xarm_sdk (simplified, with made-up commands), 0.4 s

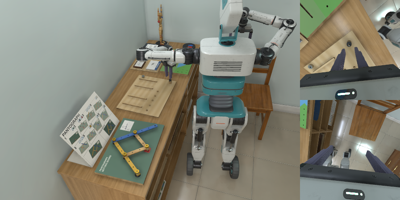R 417 -145 331, 0 0 -100, 0 -100 0, 128. L 317 398 96, -1 0 -100, -67 -75 1, 36. Base. Camera -1391 231 1344, 74 15 -66, 13 -99 -8
right.set_servo_cartesian([417.3, -144.6, 331.4, -179.8, 0.0, 0.0])
right.set_gripper_position(850)
left.set_servo_cartesian([317.4, 397.7, 95.5, 179.7, 0.2, -41.7])
left.set_gripper_position(236)
base.move(0.0, 0.0, 0.0)

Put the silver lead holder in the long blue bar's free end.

right.set_servo_cartesian([416.8, -142.9, 331.3, -180.0, 0.0, 0.0])
left.set_servo_cartesian([316.6, 399.0, 95.5, 179.7, 0.0, -41.7])
base.move(0.0, 0.0, -1.6)
